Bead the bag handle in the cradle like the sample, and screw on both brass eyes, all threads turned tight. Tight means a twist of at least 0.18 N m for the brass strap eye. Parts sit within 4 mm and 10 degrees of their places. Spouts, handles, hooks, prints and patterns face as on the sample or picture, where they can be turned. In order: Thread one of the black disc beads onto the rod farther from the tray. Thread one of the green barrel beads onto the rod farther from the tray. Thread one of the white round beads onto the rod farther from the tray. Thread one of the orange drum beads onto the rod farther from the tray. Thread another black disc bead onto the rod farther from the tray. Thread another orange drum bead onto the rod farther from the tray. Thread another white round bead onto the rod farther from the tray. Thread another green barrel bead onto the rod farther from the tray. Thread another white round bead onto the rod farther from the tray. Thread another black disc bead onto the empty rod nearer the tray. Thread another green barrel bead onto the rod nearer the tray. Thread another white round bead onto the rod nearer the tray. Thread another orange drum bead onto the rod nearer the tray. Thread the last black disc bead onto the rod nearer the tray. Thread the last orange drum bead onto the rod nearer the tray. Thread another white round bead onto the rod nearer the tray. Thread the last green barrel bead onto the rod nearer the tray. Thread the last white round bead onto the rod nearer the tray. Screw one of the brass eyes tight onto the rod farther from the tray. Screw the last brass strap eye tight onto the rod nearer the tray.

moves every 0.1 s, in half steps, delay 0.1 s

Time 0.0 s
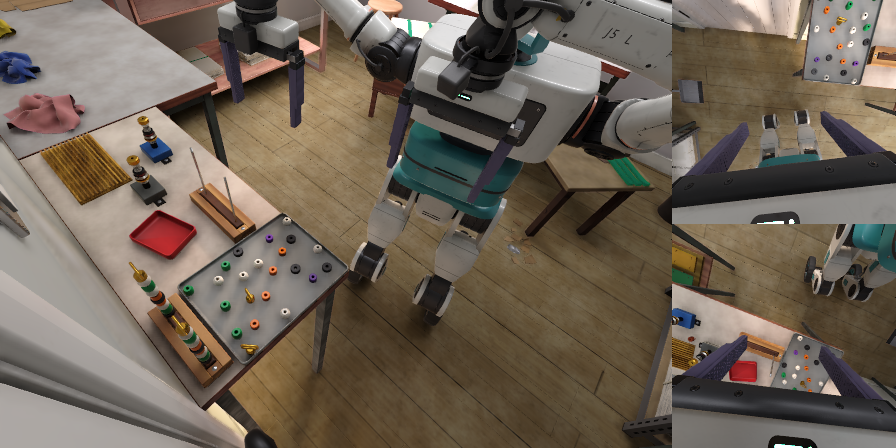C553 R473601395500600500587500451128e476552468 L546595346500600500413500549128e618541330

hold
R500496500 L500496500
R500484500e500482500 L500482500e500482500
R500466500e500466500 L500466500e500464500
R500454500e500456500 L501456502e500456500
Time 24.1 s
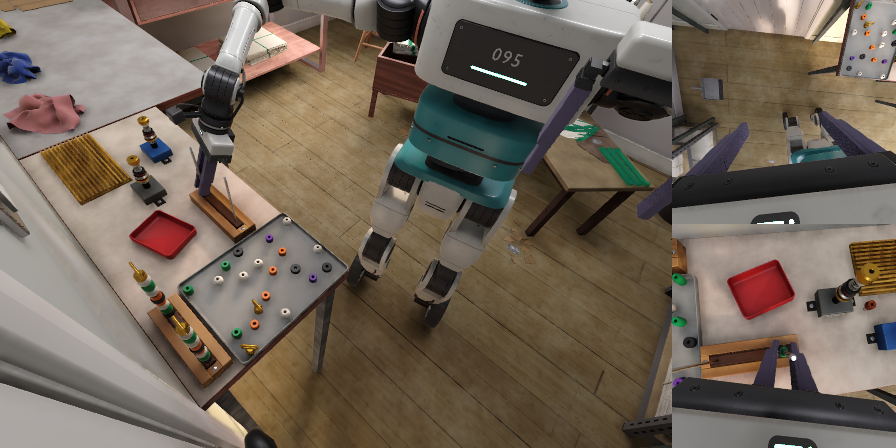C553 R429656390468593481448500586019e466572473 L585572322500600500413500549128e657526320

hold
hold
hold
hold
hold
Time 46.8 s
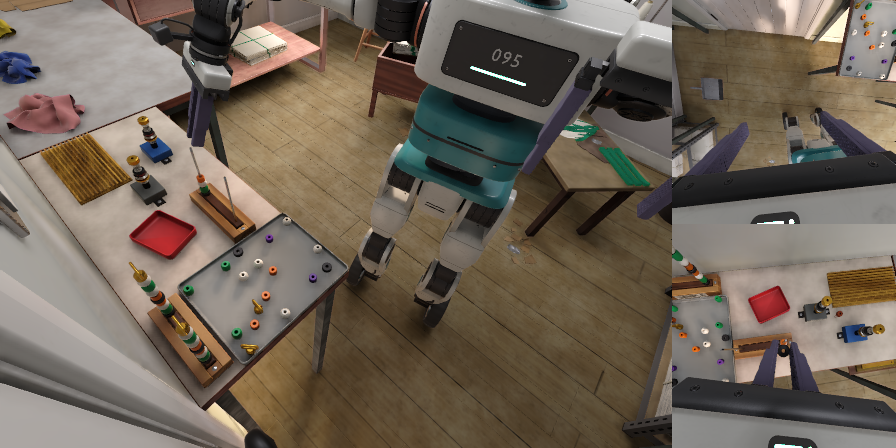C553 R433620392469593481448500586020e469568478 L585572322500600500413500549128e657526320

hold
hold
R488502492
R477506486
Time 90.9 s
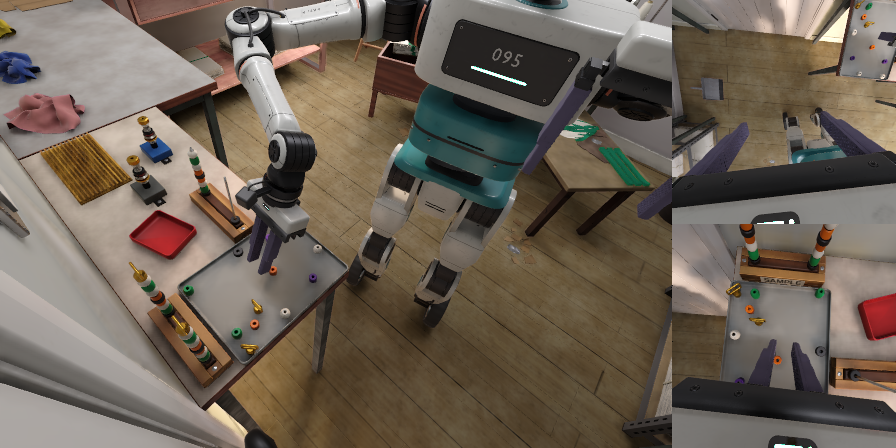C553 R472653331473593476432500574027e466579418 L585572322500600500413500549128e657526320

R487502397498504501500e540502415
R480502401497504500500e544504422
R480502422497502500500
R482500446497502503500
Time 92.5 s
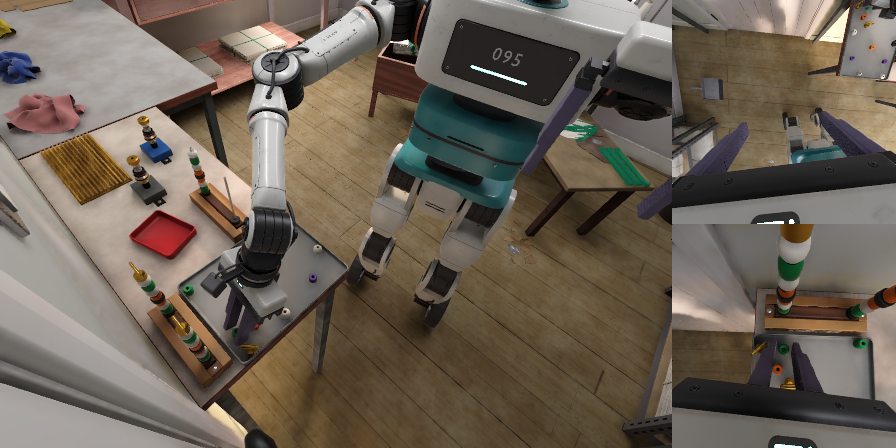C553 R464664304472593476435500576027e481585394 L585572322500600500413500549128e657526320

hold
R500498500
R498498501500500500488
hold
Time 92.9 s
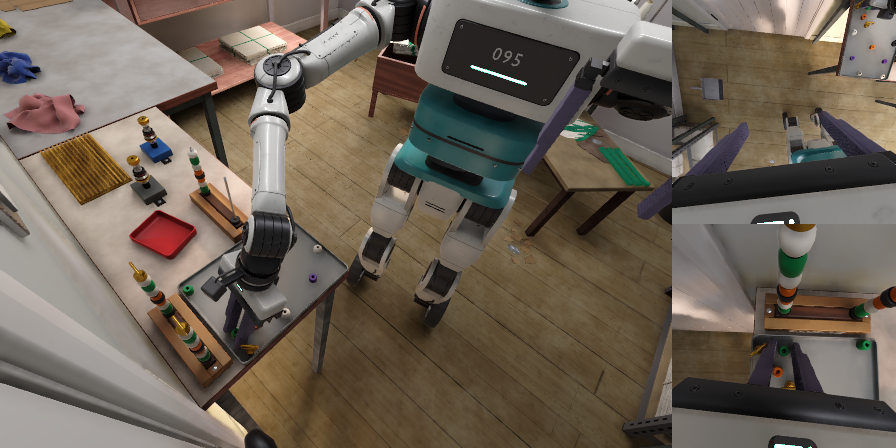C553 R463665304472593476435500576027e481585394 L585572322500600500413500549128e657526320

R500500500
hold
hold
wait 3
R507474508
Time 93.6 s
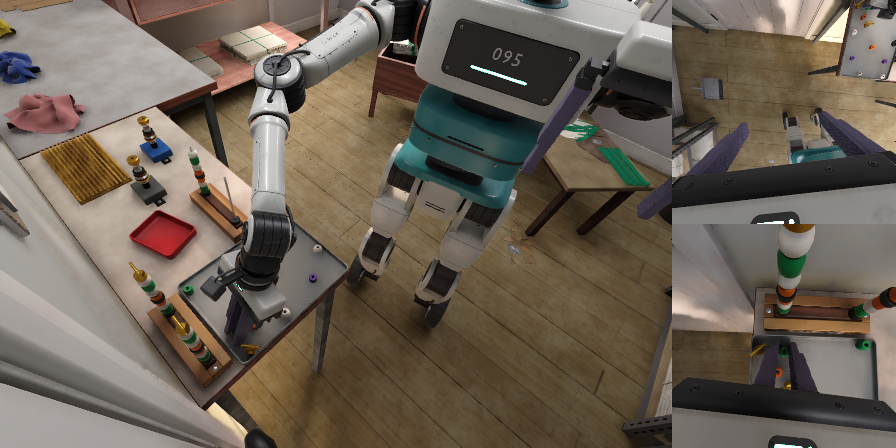C553 R463665304472593476435500576018e481585394 L585572322500600500413500549128e657526320

R514446519
R511428540
R506424561
R496430581502498499500
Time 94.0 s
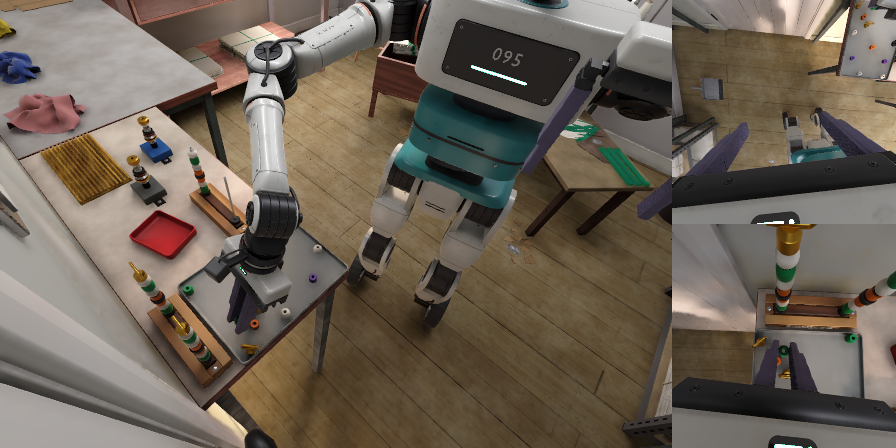C553 R466653310471592475435500576018e473578403 L585572322500600500413500549128e657526320

R487442591
R482450595502496499500
R481454597502496499500
R479454598502496499500
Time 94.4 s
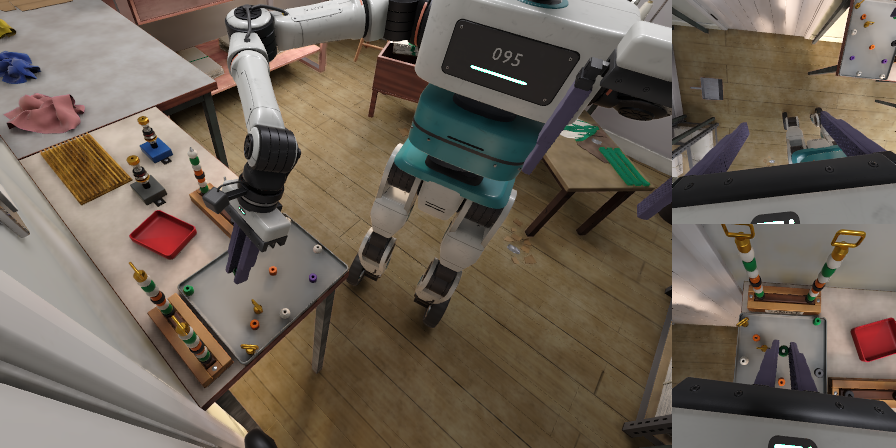C553 R463640330472592474433500574018e463572423 L585572322500600500413500549128e657526320

R478454596502496499500
R479454598502496499500
R479456598502496499500
R478456596503496500500
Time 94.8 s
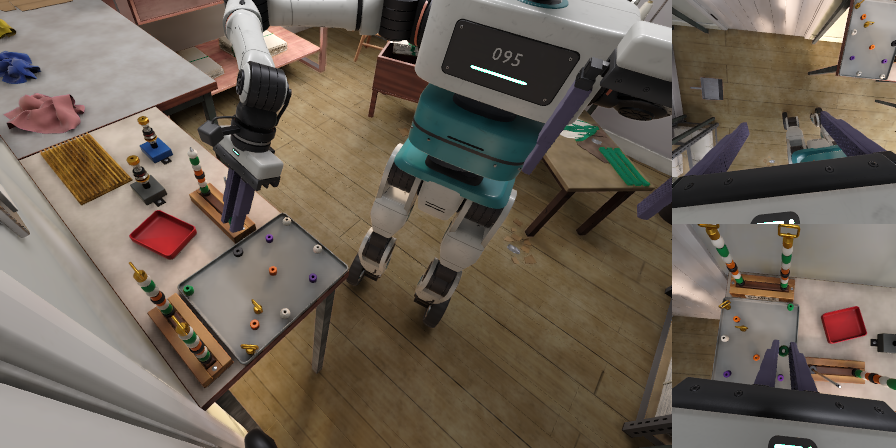C553 R459629352473592473430501572018e461569446 L585572322500600500413500549128e657526320

R480456592503496500500
R485464574502496499500
R488476553
R492490528
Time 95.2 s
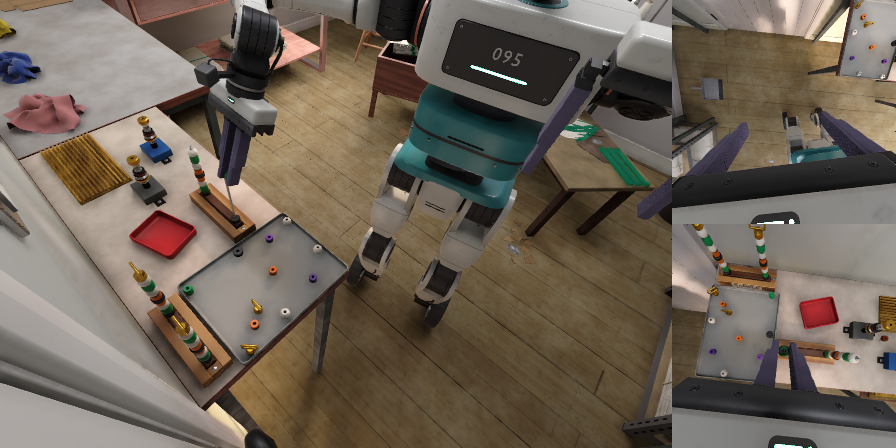C553 R455621370474592472429500570018e463567463 L585572322500600500413500549128e657526320

hold
R500500500
hold
hold
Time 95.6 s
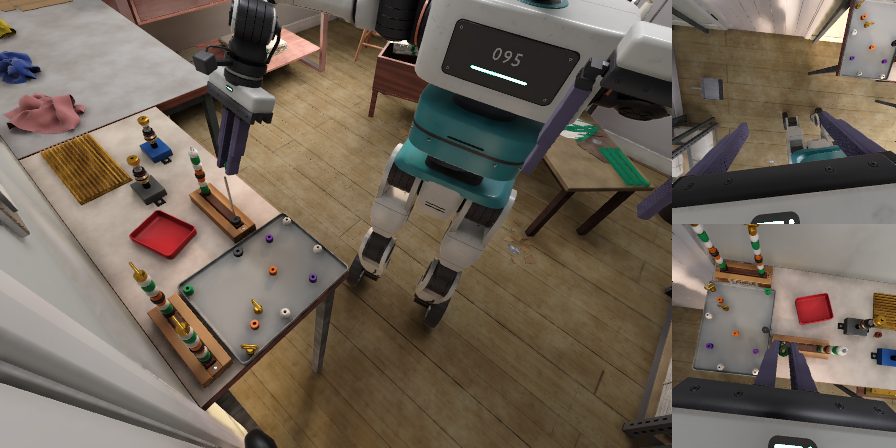C553 R455620372474593473428500570018e463567464 L585572322500600500413500549128e657526320

R489502491
R480506480
R486510483
R495512494
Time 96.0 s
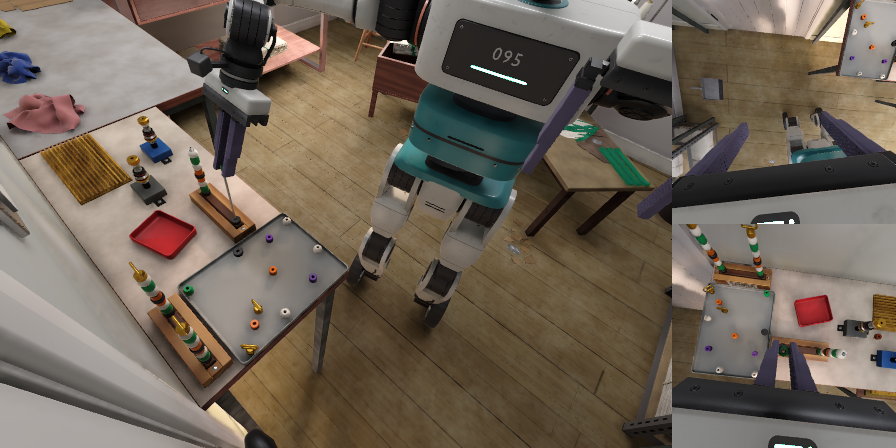C553 R452621369474593473428500570018e463567462 L585572322500600500413500549128e657526320

R499516498
R500524500
R500538500
R500552500
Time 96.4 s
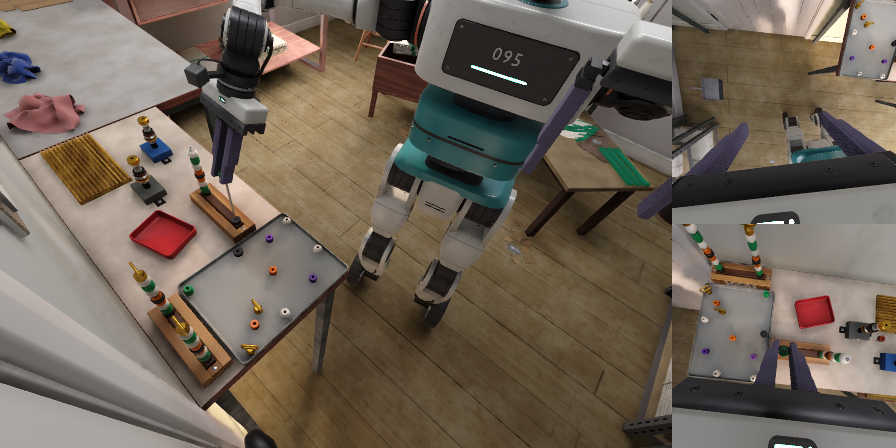C553 R452625369474593473429500570018e463568462 L585572322500600500413500549128e657526320

R500570500
R500586500e497508497
R500590500
R500584500
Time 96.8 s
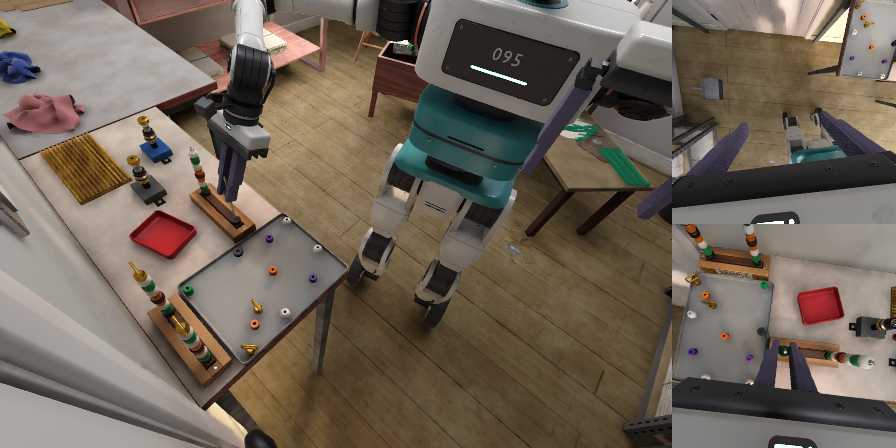C553 R452642369474593473429500570018e463571461 L585572322500600500413500549128e657526320

R501570502
R500548500
R501524502
hold
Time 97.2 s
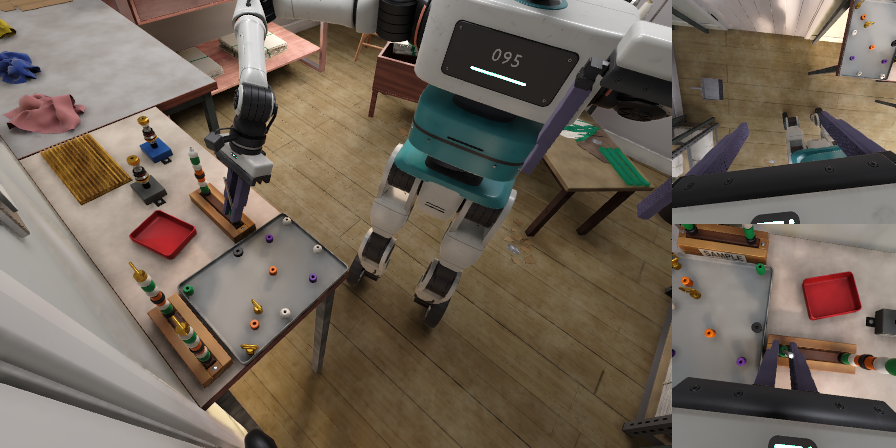C553 R452656369474593473429500570018e462574459 L585572322500600500413500549128e657526320

hold
hold
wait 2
R499500498500500500513
hold
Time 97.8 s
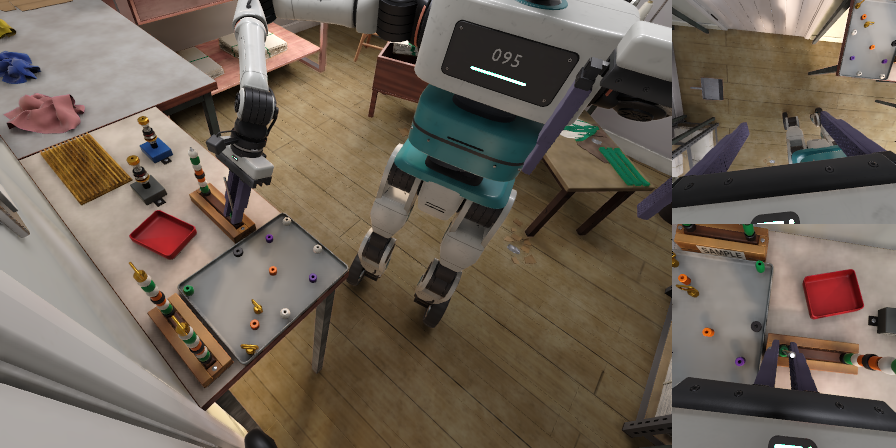C553 R452656369474593473429500570018e462574459 L585572322500600500413500549128e657526320

hold
hold
hold
hold
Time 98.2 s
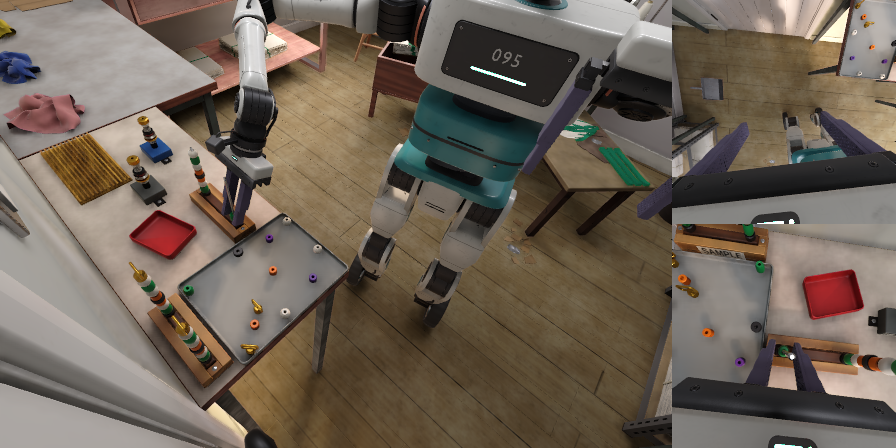C553 R452656369474593473429500570031e462574459 L585572322500600500413500549128e657526320

R511492509
R528482523
R552478532500500500497
R577486531
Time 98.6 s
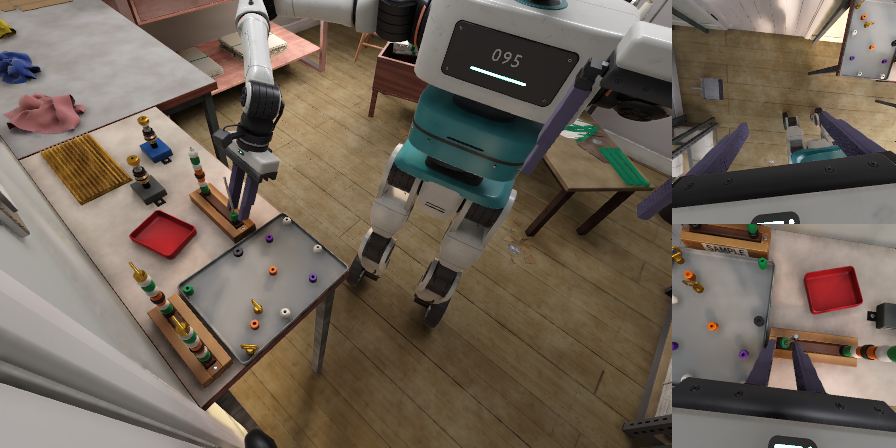C553 R458652373474593473428500570031e463573464 L585572322500600500413500549128e657526320

R595496523
R601506515
R590510509
R568508505
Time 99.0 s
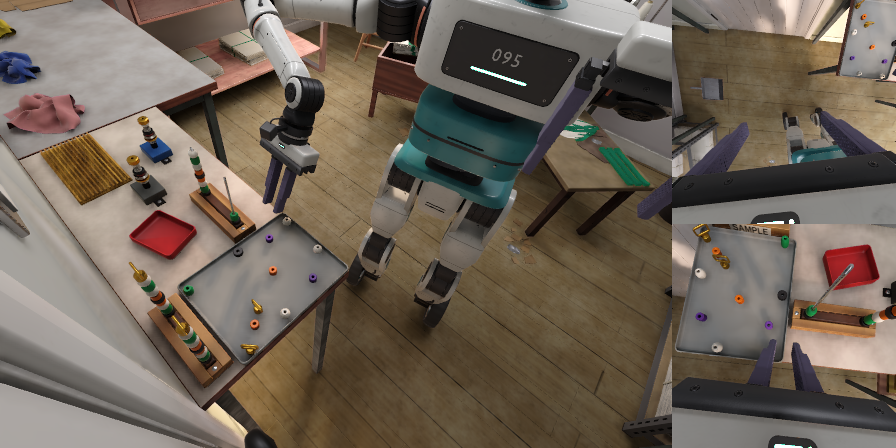C553 R479653377474592473429500570028e463575460 L585572322500600500413500549128e657526320

R541506504
R518504503
hold
hold
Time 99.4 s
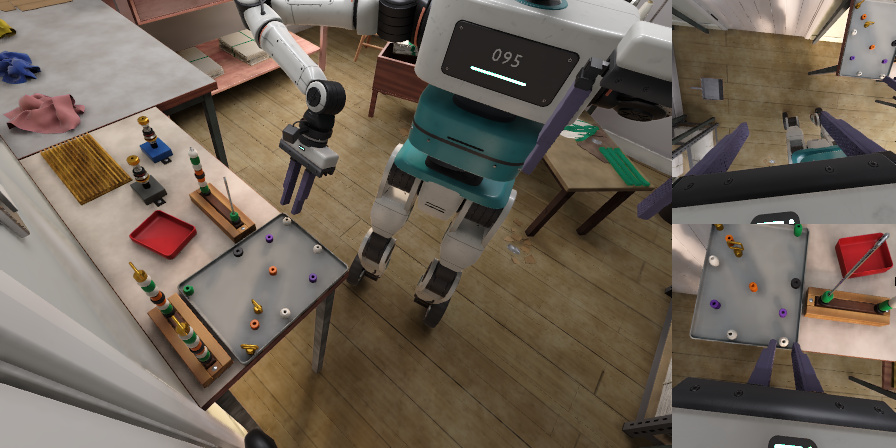C553 R485654377474593473429500570028e462576457 L585572322500600500413500549128e657526320

hold
R493516495
R489532491e498500489
R491538489e498504486
R489534488
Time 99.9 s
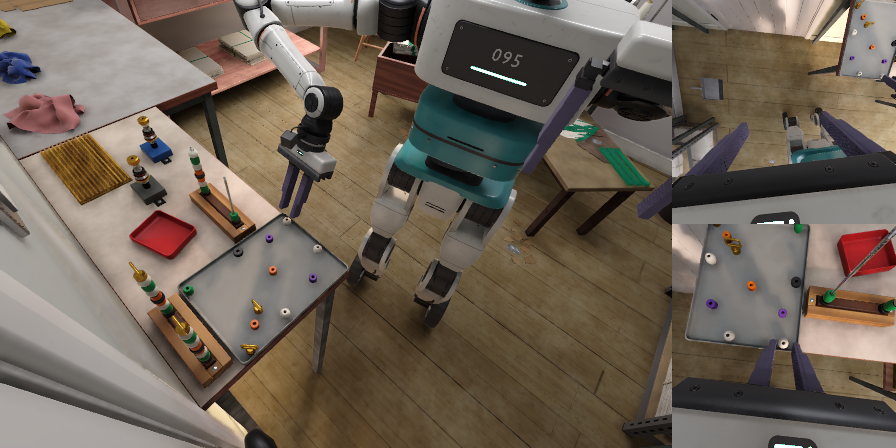C553 R483658376474593473429500570028e462577455 L585572322500600500413500549128e657526320

R492532491
R493526492
R496514495
R499504498
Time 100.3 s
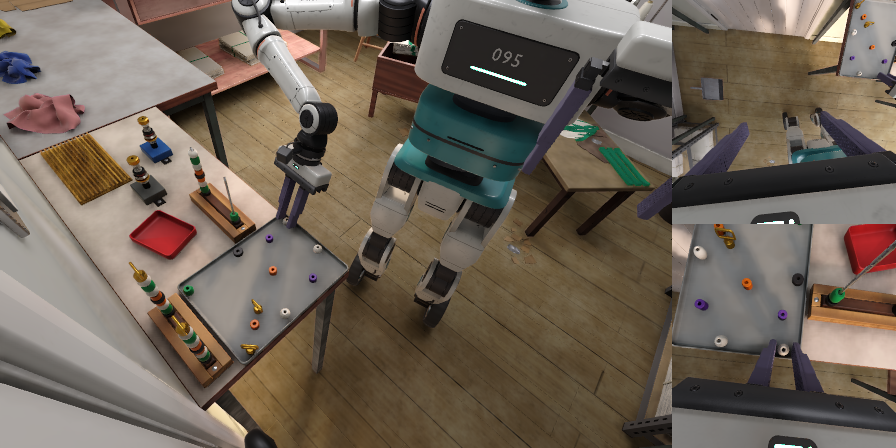C553 R481665374474593473429500570028e462579453 L585572322500600500413500549128e657526320

hold
R500500500500498500488
hold
hold
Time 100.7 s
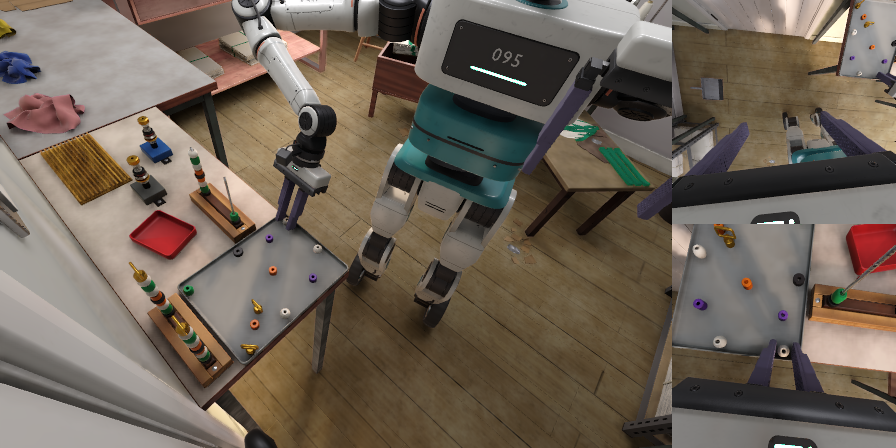C553 R481665374474593473428500569028e462579453 L585572322500600500413500549128e657526320

hold
hold
hold
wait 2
R505476506
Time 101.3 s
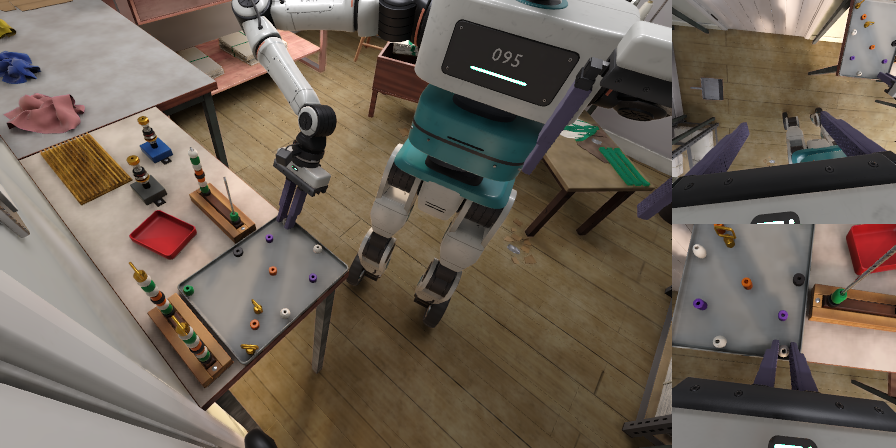C553 R481665374474593473428500569019e462579453 L585572322500600500413500549128e657526320

R505452512
R487432509
R466420501
R451418495
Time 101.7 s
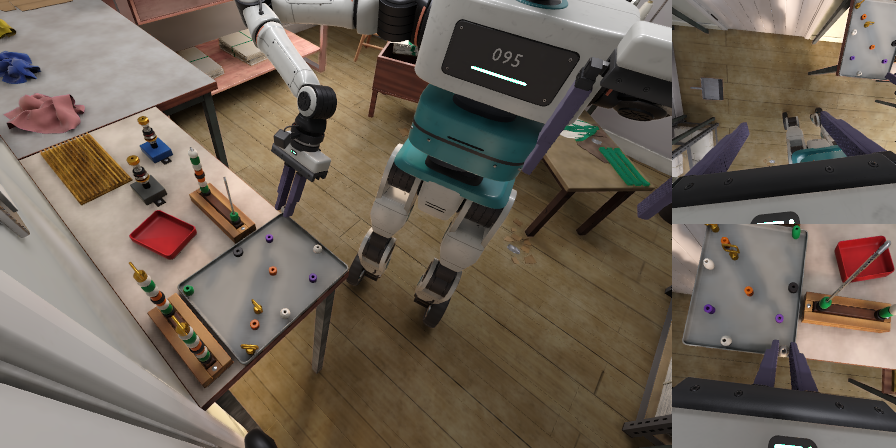C553 R478651375474593473428500569019e462574460 L585572322500600500413500549128e657526320

R441422490
R438424490
R438424490
R441424490
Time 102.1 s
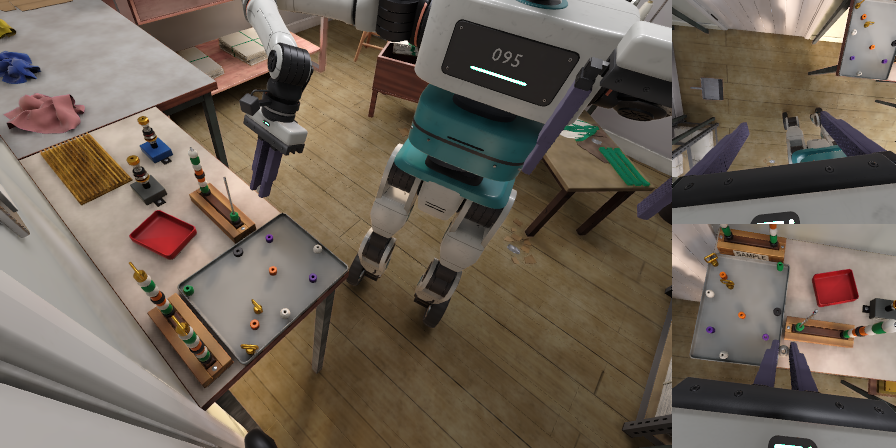C553 R465633373475593473428501569019e463569465 L585572322500600500413500549128e657526320

R444428491
R454444493
R469462495
R485480498
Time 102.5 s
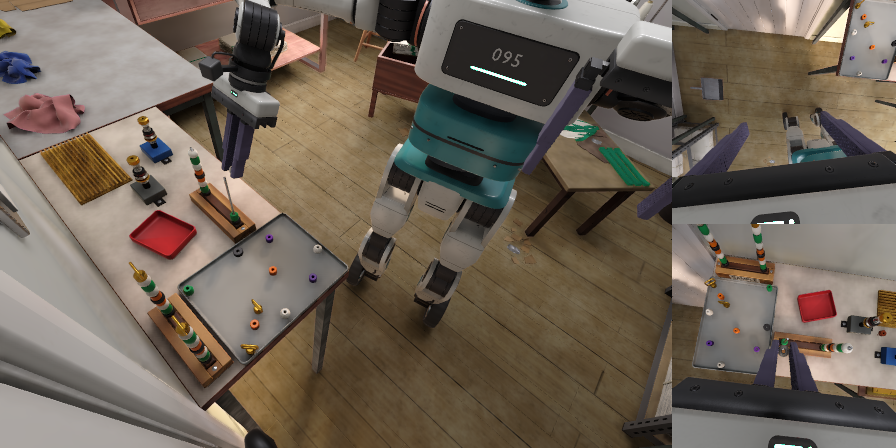C553 R455620372475593473428501569019e463567464 L585572322500600500413500549128e657526320

hold
hold
hold
hold
R489504488
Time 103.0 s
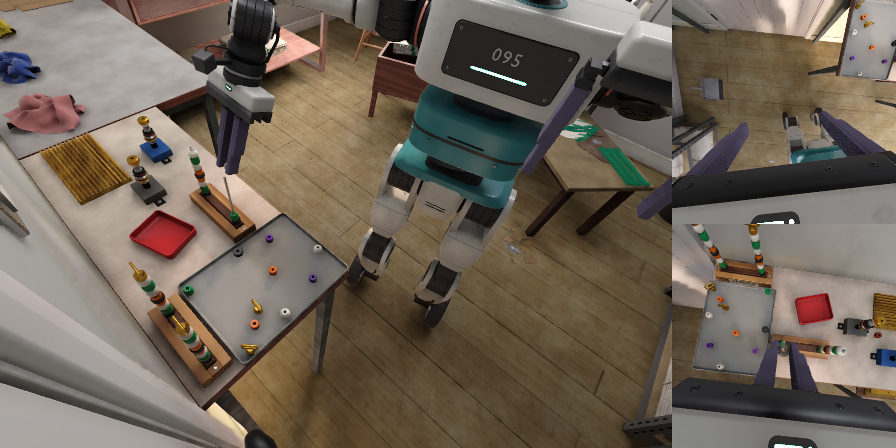C553 R455620372474593473428500569019e463567464 L585572322500600500413500549128e657526320

R480508480500502500500
R484510485
R495512494e500496494
R499516498e502498499
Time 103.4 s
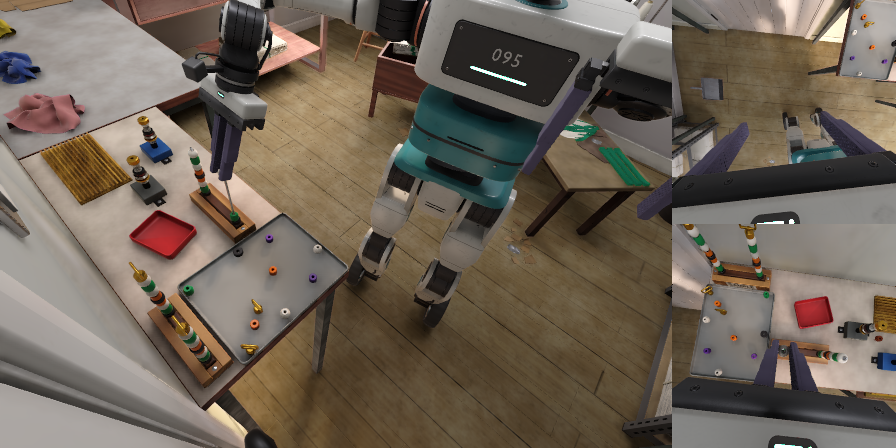C553 R452622369474593474429500570019e463567461 L585572322500600500413500549128e657526320

R500522500e503502500
R500532500e500506503
R500542500e500508500
R500560500e500510500
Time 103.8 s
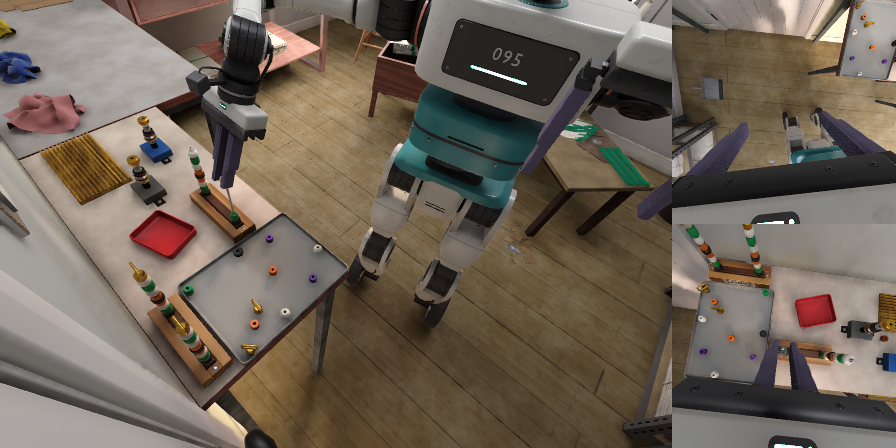C553 R452629369474593473429500570019e463568462 L585572322500600500413500549128e657526320

R500574500e500512500
R500578500
R501574502
R501558502
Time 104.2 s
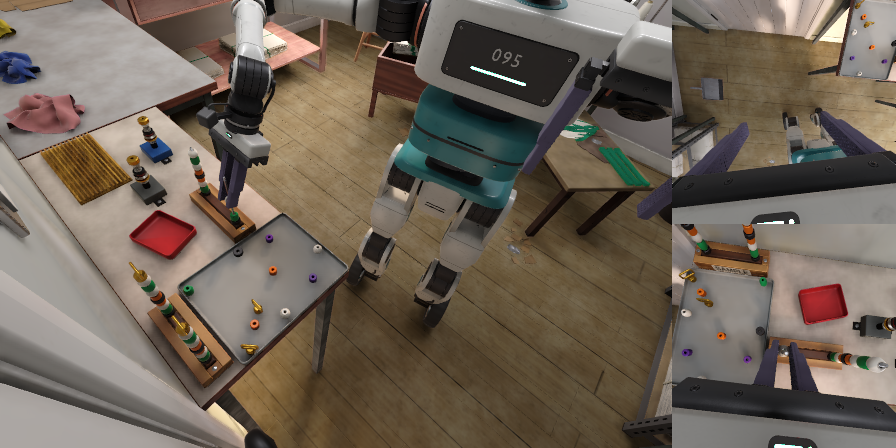C553 R452645369474593473429500570019e463572461 L585572322500600500413500549128e657526320

R500538500
R500518500
hold
hold
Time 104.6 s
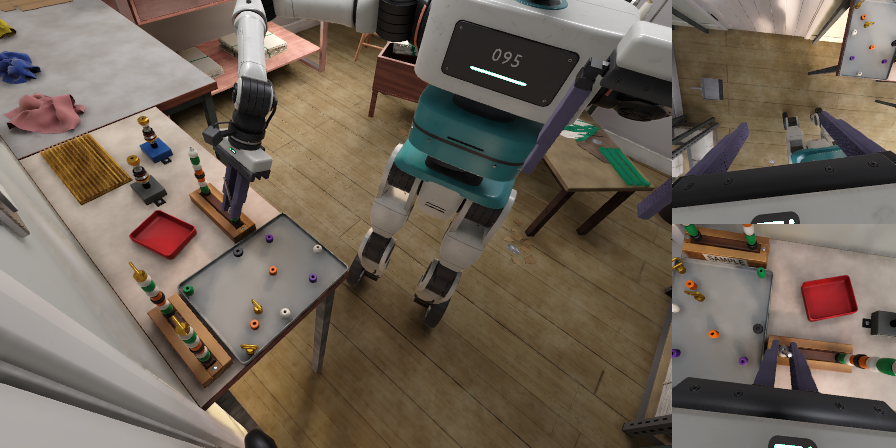C553 R452651369474593473429500570019e462573460 L585572322500600500413500549128e657526320

hold
R500500500500500500512
hold
hold
hold
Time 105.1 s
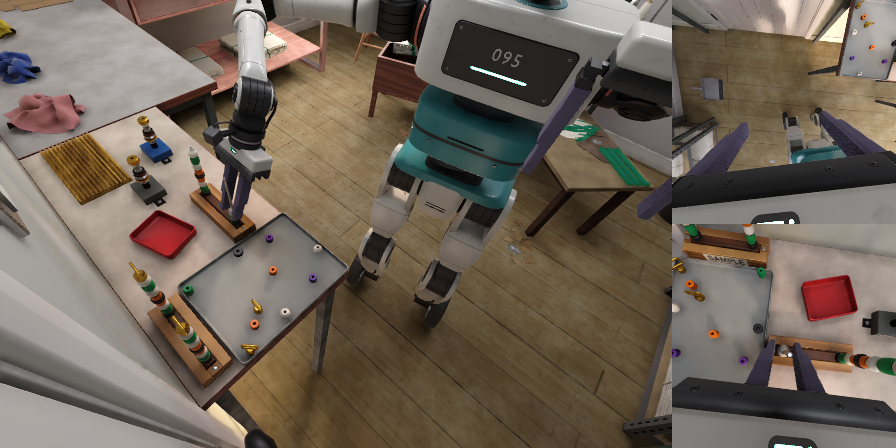C553 R452651369474593473429500570031e463573460 L585572322500600500413500549128e657526320

R507494508
R520484523
R537478524
R557478511
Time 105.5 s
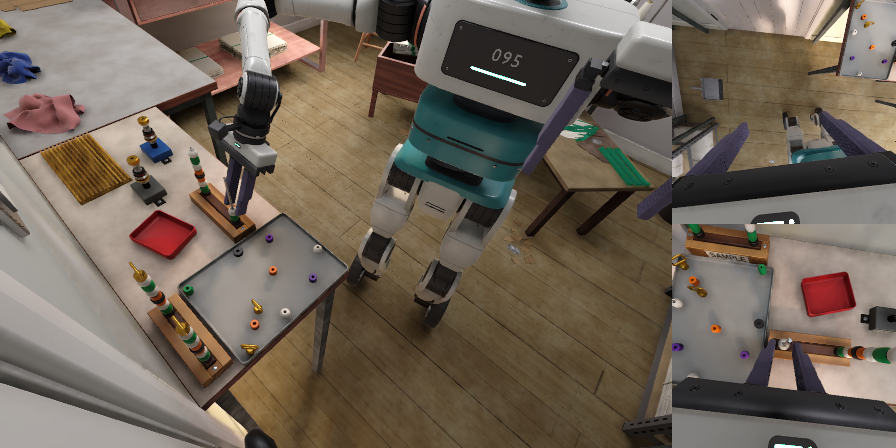C553 R456648372474593473429500570031e463572464 L585572322500600500413500549128e657526320

R562490483
R555506447
R547518427e488514401
R545522421e494512396
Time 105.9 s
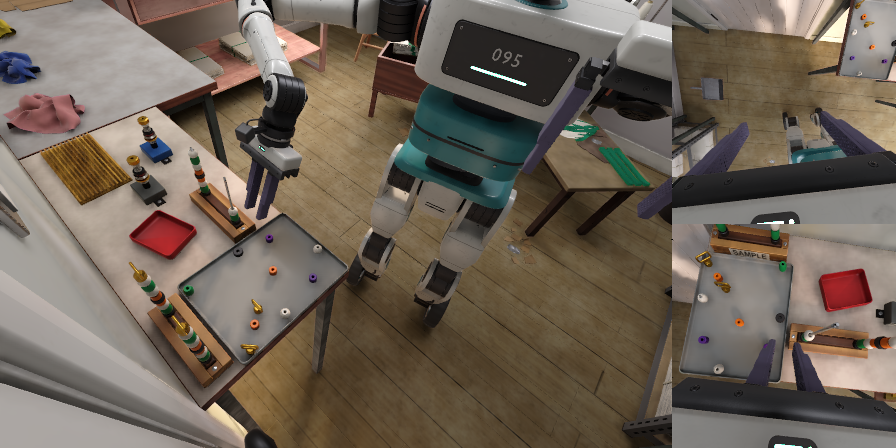C553 R469648363474593473429500570031e461574451 L585572322500600500413500549128e657526320

R544520422
R542520423
R537518433
R529512451
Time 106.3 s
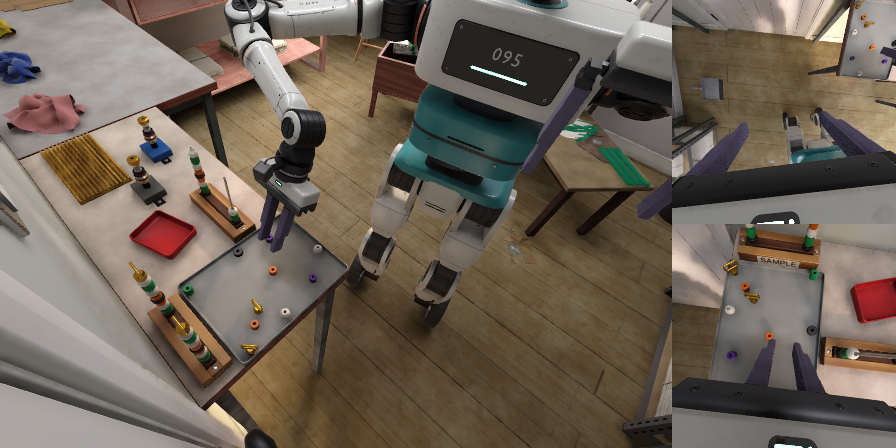C553 R478653346474593474429500570031e462578431 L585572322500600500413500549128e657526320

R518506471
R506502489
hold
hold
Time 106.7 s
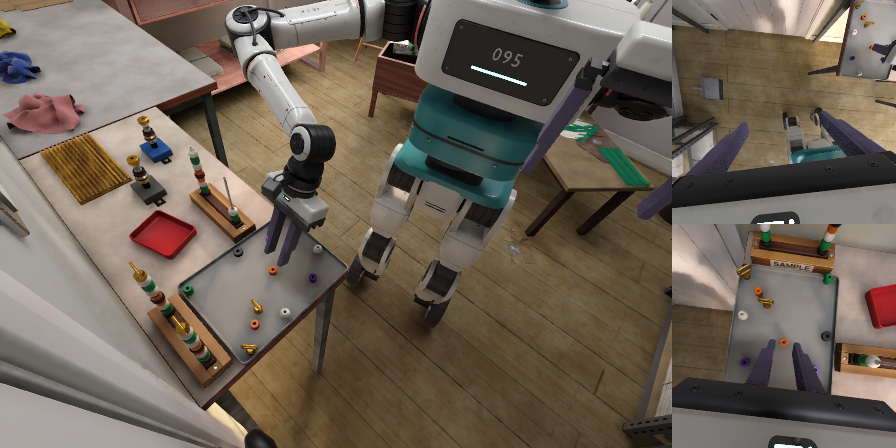C553 R480654343474593473429500570031e463579426 L585572322500600500413500549128e657526320

R496516495
R492532491
R488538489
R488538489
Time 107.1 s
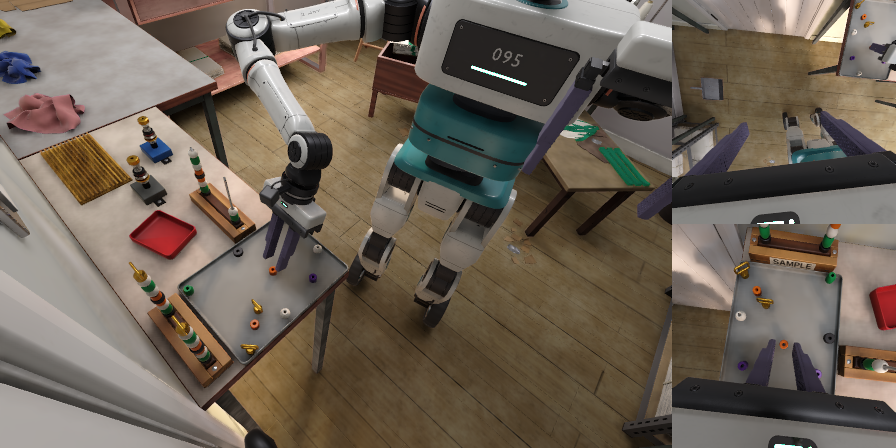C553 R478659341474593473429500570031e464581425 L585572322500600500413500549128e657526320

R491532492
R493524492
R496514495
hold
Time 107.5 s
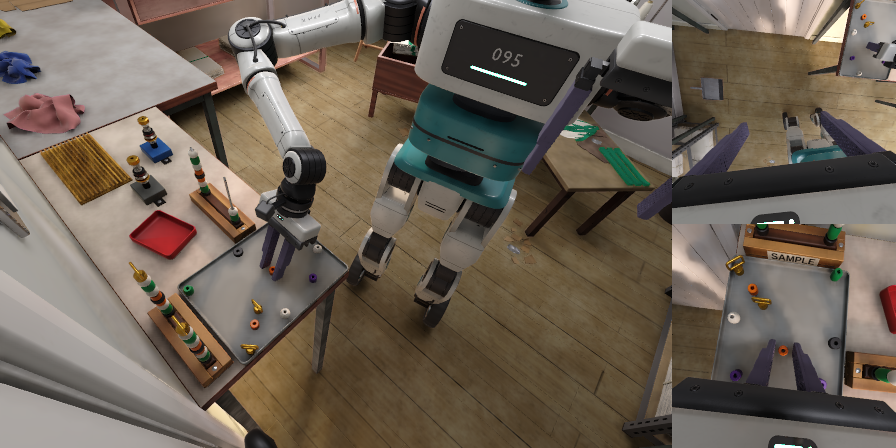C553 R476665339474593473429500570031e465583424 L585572322500600500413500549128e657526320

hold
R500500500500500500482
hold
hold
hold
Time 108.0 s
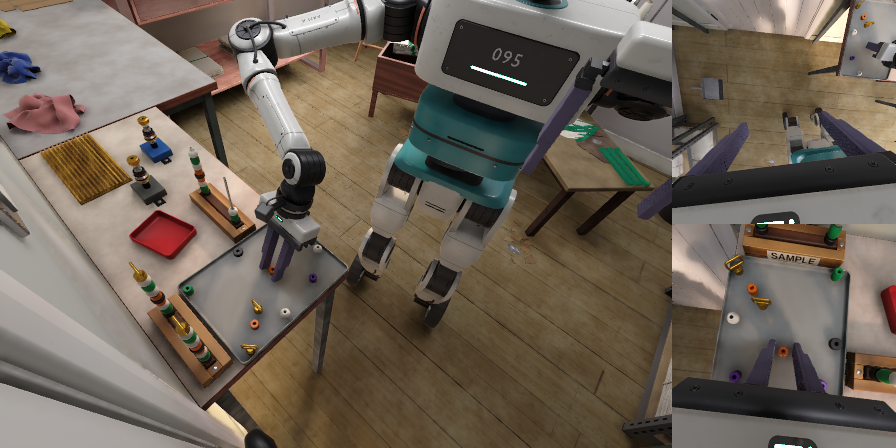C553 R476665339474593473429500570018e465584424 L585572322500600500413500549128e657526320

hold
hold
hold
hold
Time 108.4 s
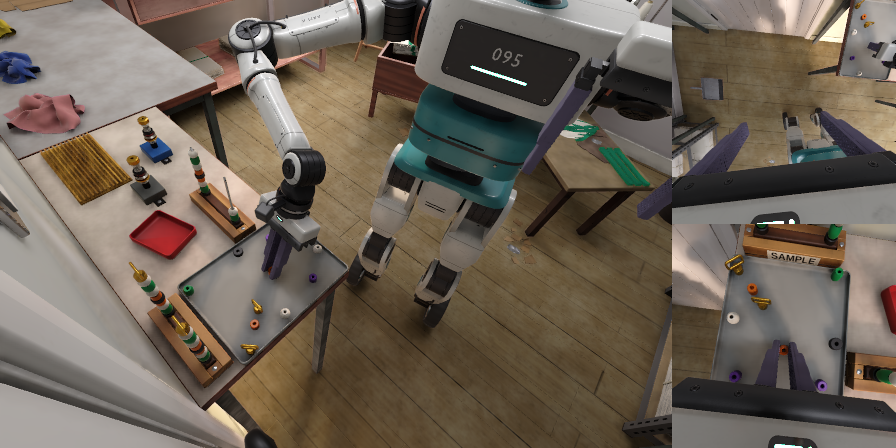C553 R476665339474593473429500570016e465584424 L585572322500600500413500549128e657526320

R505478506e497484500
R510454515
R505434527
R495424536
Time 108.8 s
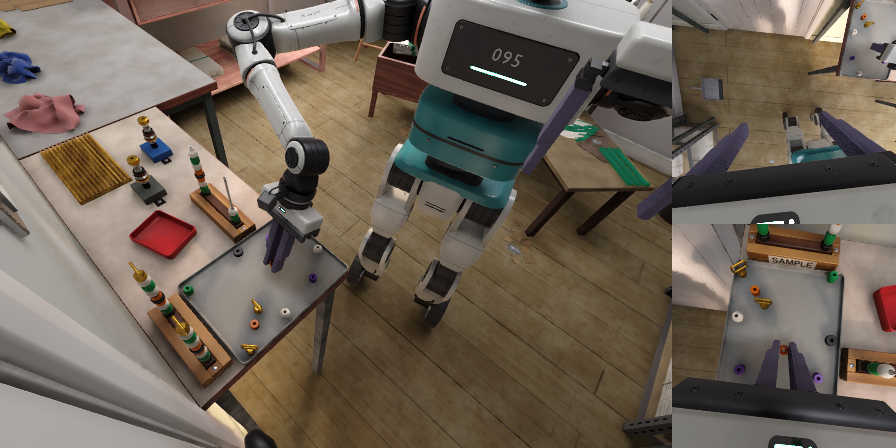C553 R478656343474593473429500570016e463579427 L585572322500600500413500549128e657526320

R480424544
R467430550
R458436552
R452440555
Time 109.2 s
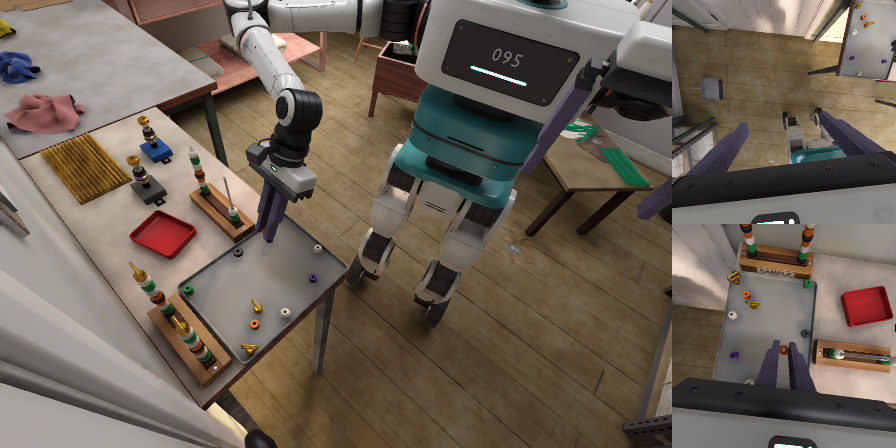C553 R471640353474593473428501570016e461572441 L585572322500600500413500549128e657526320

R450440555
R450440552
R450442552
R453446549
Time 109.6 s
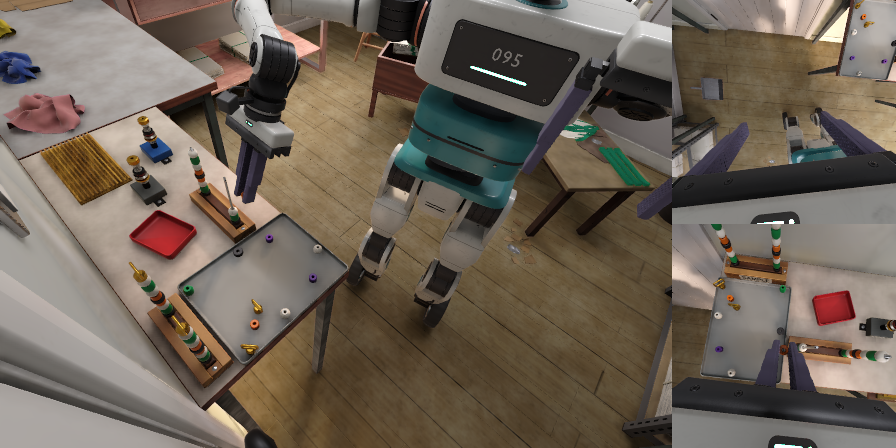C553 R460627365474593473428500570016e462568457 L585572322500600500413500549128e657526320

R463458540
R476472527
R488486513
hold
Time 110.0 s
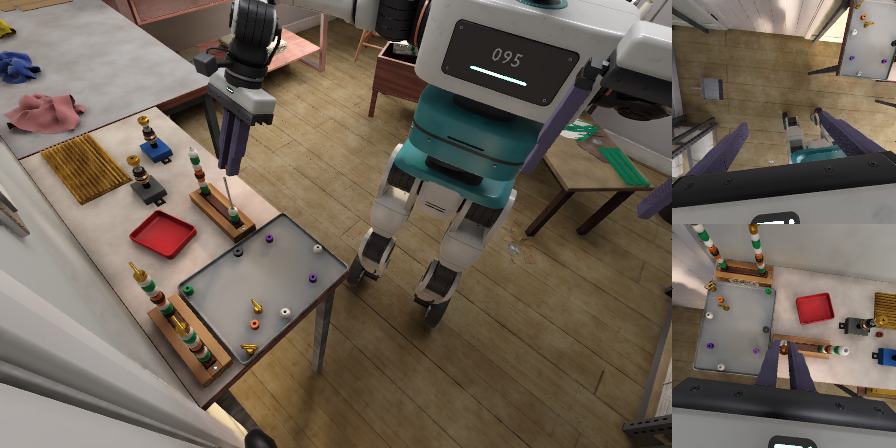C553 R455620372474593473428500570016e463567464 L585572322500600500413500549128e657526320

hold
hold
R491504489
R483508480
R487510485
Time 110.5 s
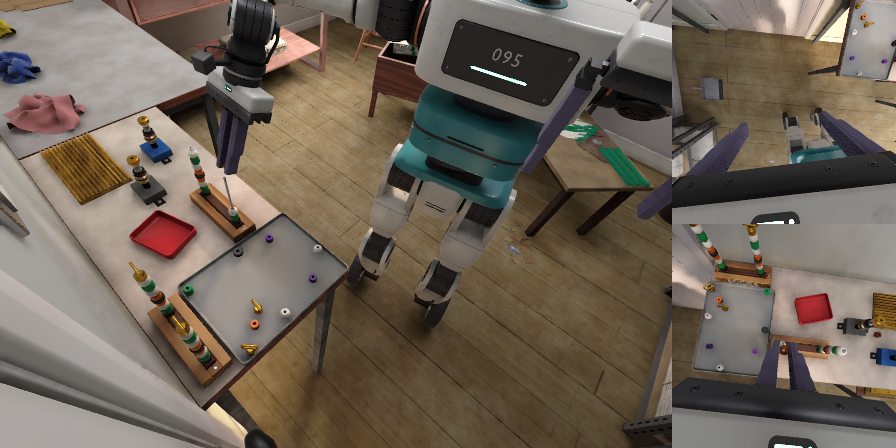C553 R453620370474593473429500570016e463567462 L585572322500600500413500549128e657526320

R495512494
R499516498
R500524500
R498538501
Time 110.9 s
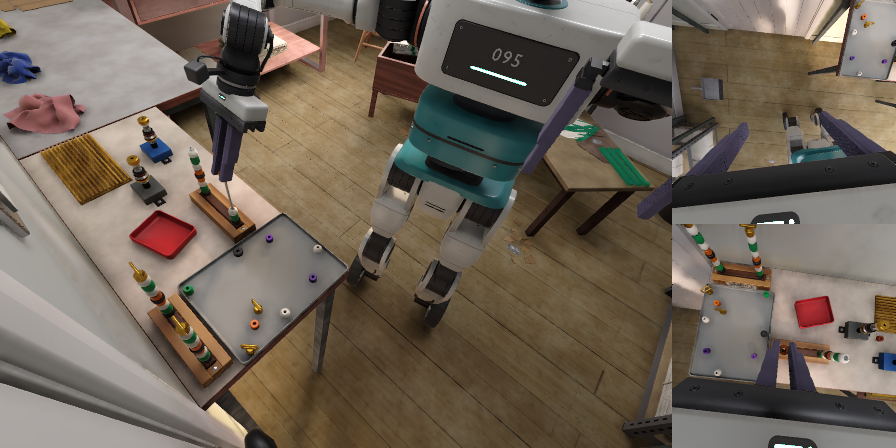C553 R452623369474593473429500570016e463568462 L585572322500600500413500549128e657526320

R500554500
R500572500e498506501
R500584500
R500570500
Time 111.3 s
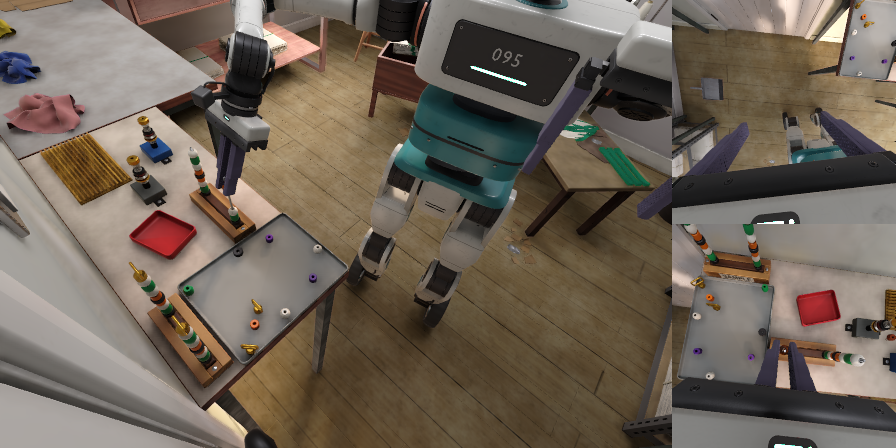C553 R452637369474593474429500570016e463570462 L585572322500600500413500549128e657526320

R501552502
R500526500
hold
hold
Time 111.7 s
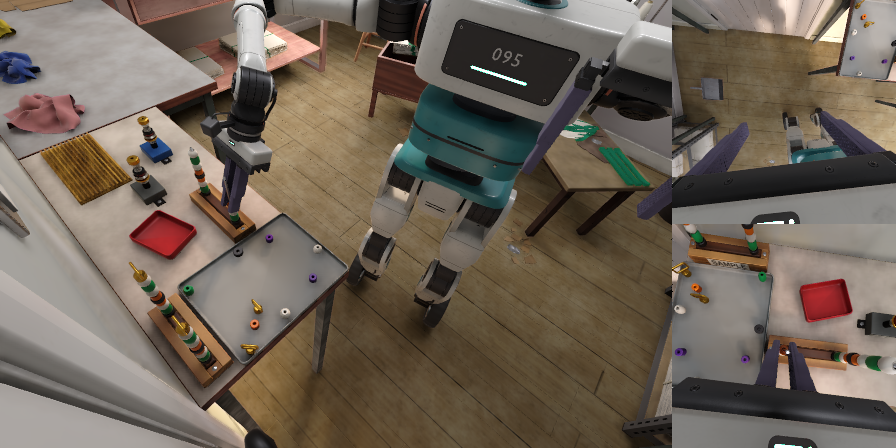C553 R452646369474593473428500570016e463572461 L585572322500600500413500549128e657526320

R500500500500500500515
hold
hold
hold
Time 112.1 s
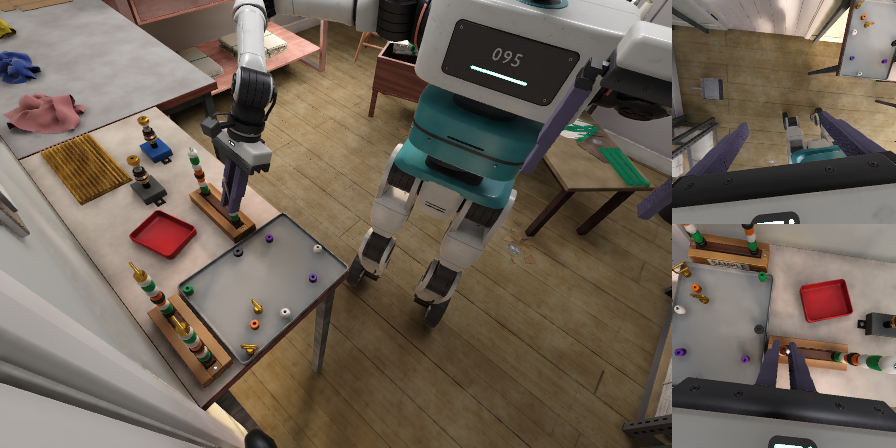C553 R452646369474593473428500570031e463572461 L585572322500600500413500549128e657526320

R503498503
R516488515
R529480527
R537482521500510500500
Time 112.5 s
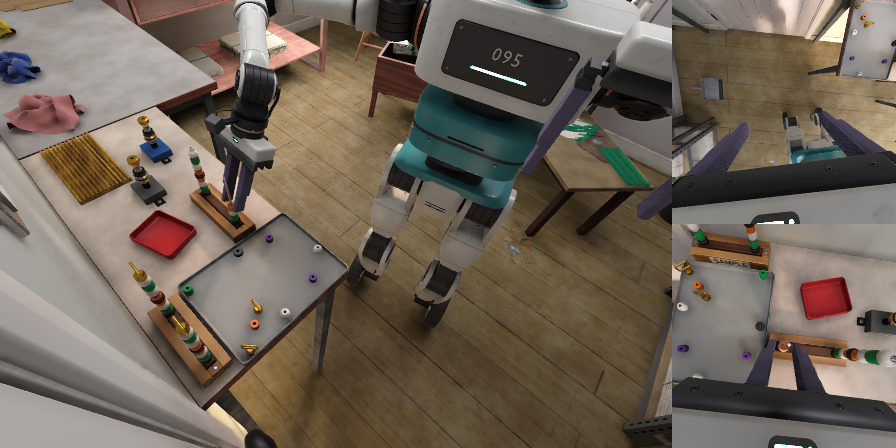C553 R455644372474593473429500570031e463571464 L585572322500600500413500549128e657526320

R537490502500522500500
R521502482501534502500
R506512471502544499500
R501516467500548500500
